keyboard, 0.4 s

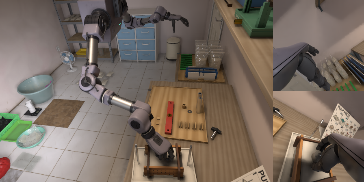R 60 759 494, 2 100 0, 83 -2 -55, 47, tips 15 16 124, 23 78 126, 5 78 126, -11 40 66, -27 37 59. L 325 525 1507, 42 90 -9, -88 43 20, 96, tips 15 12 123, 26 -105 124, 5 -106 125, -16 -106 122, -40 -102 103. Base. Camera 872, -5 61 79, 100 8 0

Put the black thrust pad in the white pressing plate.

R> a2 r29 w11 q3 x9 thumb 0 5 -1 index 0 -3 0 middle 0 -4 0 ring 0 0 -1
